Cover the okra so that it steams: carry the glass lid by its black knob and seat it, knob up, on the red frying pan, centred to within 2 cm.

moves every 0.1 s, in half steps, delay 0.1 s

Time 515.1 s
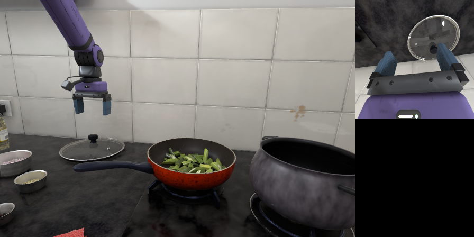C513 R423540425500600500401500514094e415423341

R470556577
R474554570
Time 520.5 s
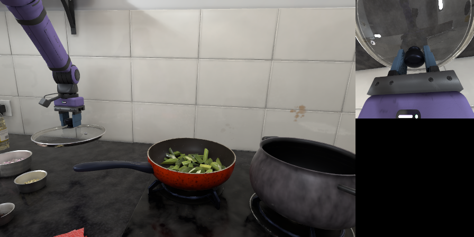C513 R395552438500600500401500515039e400438358

R574420464500502500500
R584434462
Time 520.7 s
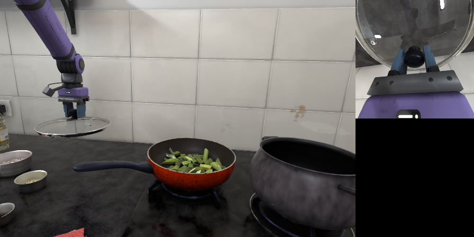C513 R402543435500600500401500515039e404432352

R594448456500502500500
R598458455
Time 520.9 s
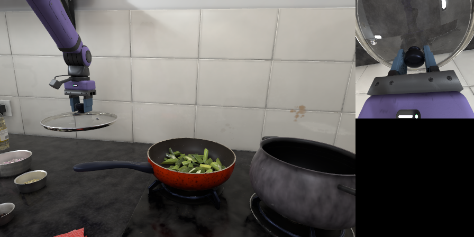C513 R411537431500600500401500516039e408427347

R599470452500504500500
R600476454
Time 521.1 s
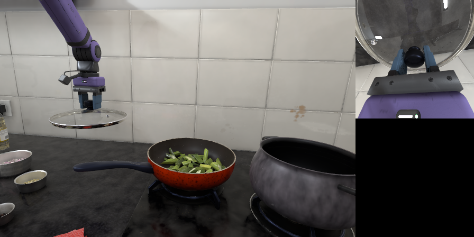C513 R422533426499600500401499516039e412424342

R600484454
R602488453499502498500
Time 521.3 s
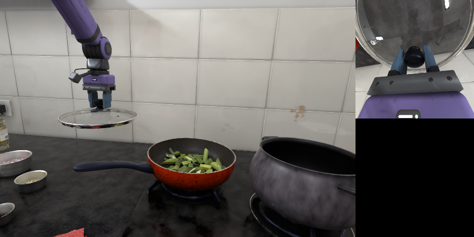C513 R433532421499600500402499518039e417421338

R599492452
R599492452500504500500
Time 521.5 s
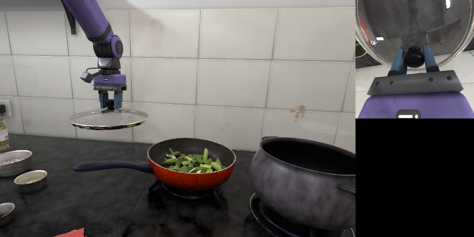C513 R445531416500600500402500518039e421420335

R599492452
R602492453
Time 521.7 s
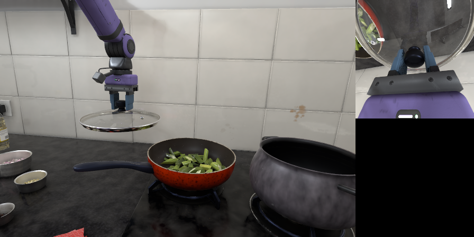C513 R456531411500600500402500519039e426419333

R602492453500502500500
R601492451500504500500
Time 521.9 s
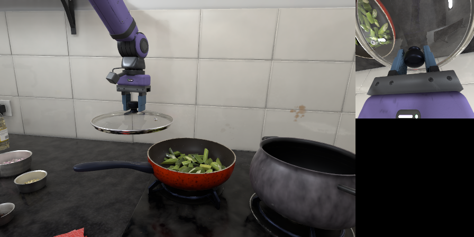C513 R467531407500600500402500520039e431419330

R601492451
R599492452
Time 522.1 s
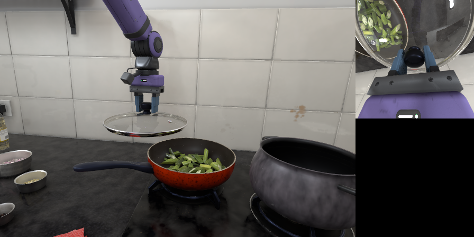C513 R478531401499600500402499521039e436419328

R600492454499502498500e550510480
R598494455e551512482
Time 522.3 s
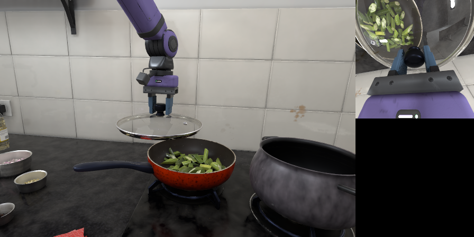C513 R490531397500600500402500521039e440420326

R588500457500502500500
R576508463502504499500
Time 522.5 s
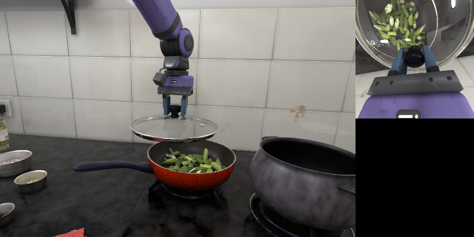C513 R500531392500600500402500522039e446421324

R553514472
R530518483
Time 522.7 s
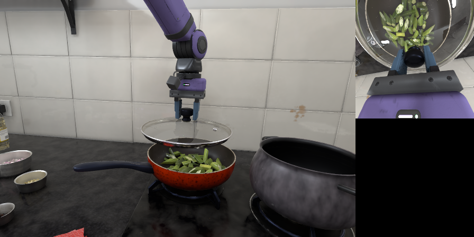C513 R508533389500600500403500523039e451423323

R510512493
R501504497500502500500
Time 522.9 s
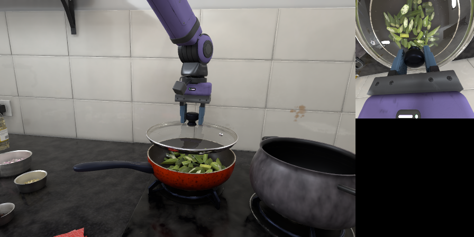C513 R511535387500600500403500523039e453425323

hold
R496496497
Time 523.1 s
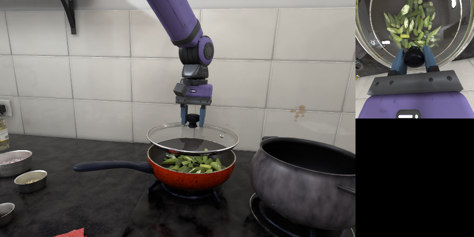C513 R511536387500600500403500524039e454425323

hold
hold
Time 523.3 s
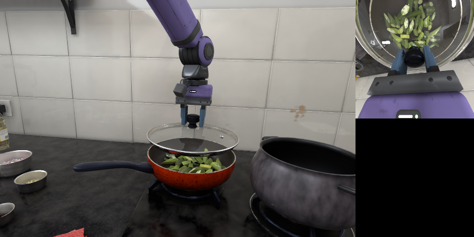C513 R511536387500600500403500524039e454425323

R497494499
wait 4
R496492497
hold
hold
R497494499
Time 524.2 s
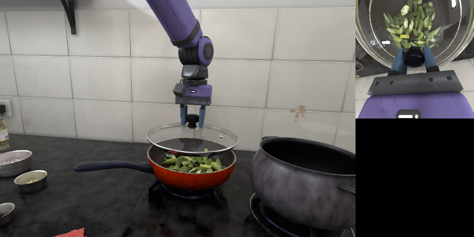C513 R511536387500600500403500524039e454425323

hold
R498498501
R499508503
R500520504
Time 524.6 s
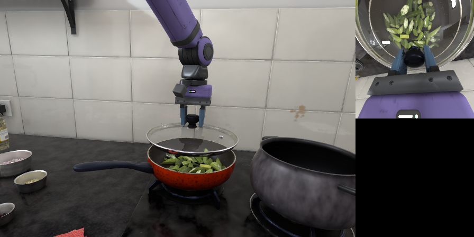C513 R511537388500600500403500524039e454426324

R499530507
R498532505
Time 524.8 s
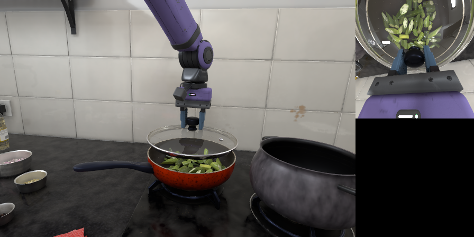C513 R511539388500600500403500524039e455427325

R499530503
R499524498
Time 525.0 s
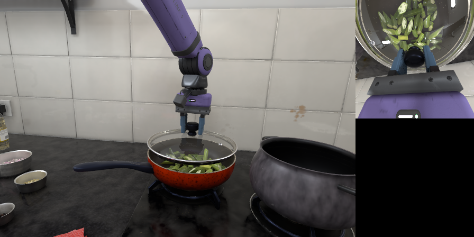C513 R511543389500600500403500524039e456429327

R499516498
R497512499
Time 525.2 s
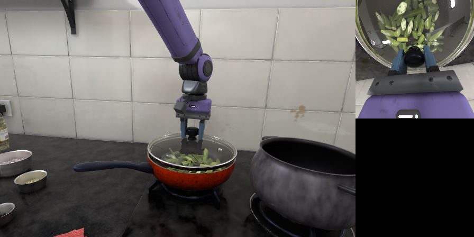C513 R511547389500600500403500524039e458431328

R496506497
R496500497
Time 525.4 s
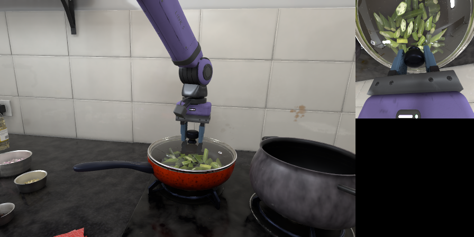C513 R511549389500600500403500524039e458432329

hold
hold
hold
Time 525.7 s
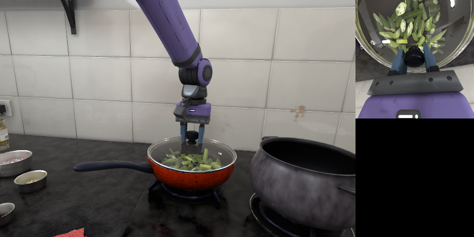C513 R511550389500600500403500524039e458432329

R498504496500500500526
hold
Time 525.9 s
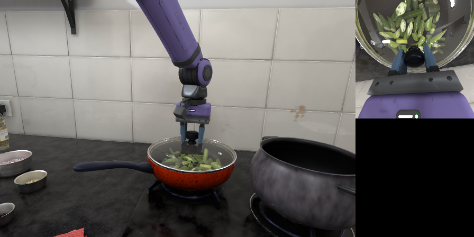C513 R511550389500600500403500524039e458432329

hold
R497496499
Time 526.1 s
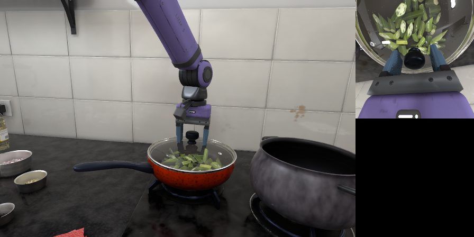C513 R511550389500600500403500524065e459432329

R497488499500500500529
R497476499
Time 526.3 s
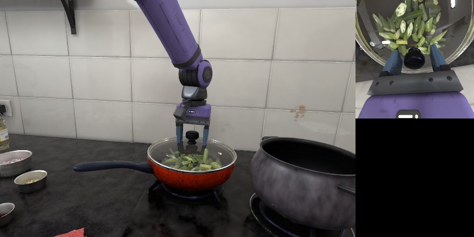C513 R511550389500600500403500524076e459432329

R497456499
R497434499
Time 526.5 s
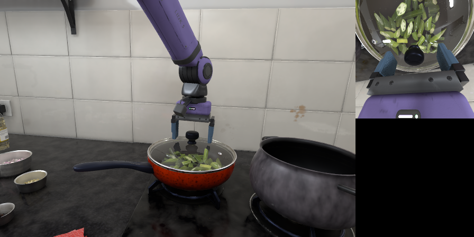C513 R511547389500600500403500524094e458431328

R496418491
R494410478
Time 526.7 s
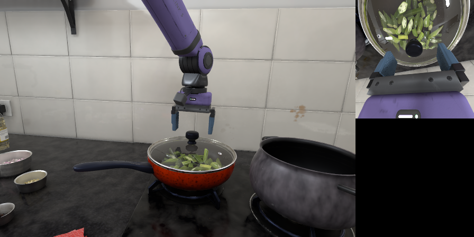C513 R511539389500600500403500524094e456429326

R491416467
R486434453
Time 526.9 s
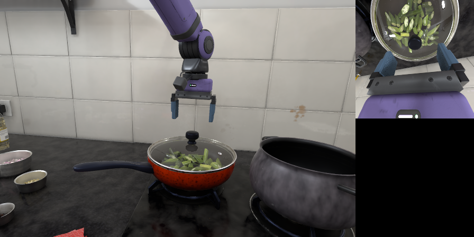C513 R511530387500600500403500524094e453424322

R485456452
R488474461
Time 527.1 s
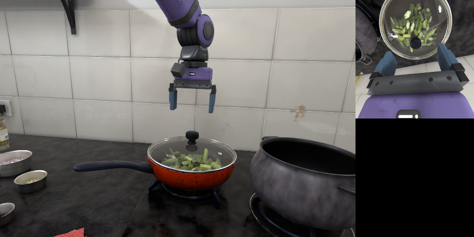C513 R509524381500600500403500524094e449419317

R490486476
hold
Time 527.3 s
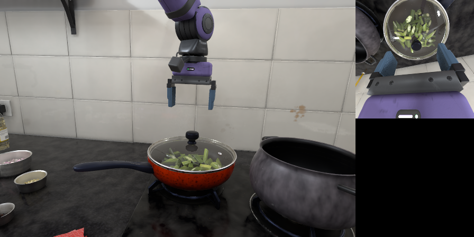C513 R508522378500600500403500524094e447416314

R498496496
hold
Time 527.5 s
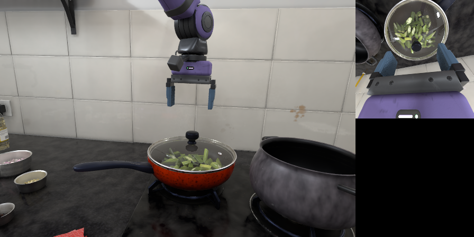C513 R508522377500600500403500524094e447416313

hold
hold
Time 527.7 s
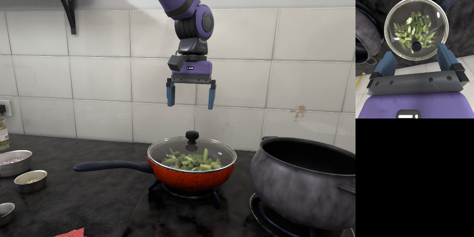C513 R508522377500600500403500524094e447416313

hold
hold
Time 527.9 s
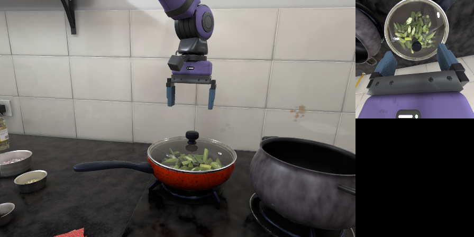C513 R508522377500600500403500524094e447416313

hold
hold
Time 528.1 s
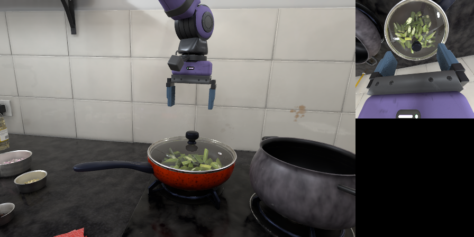C513 R508522377500600500403500524094e447416313

done
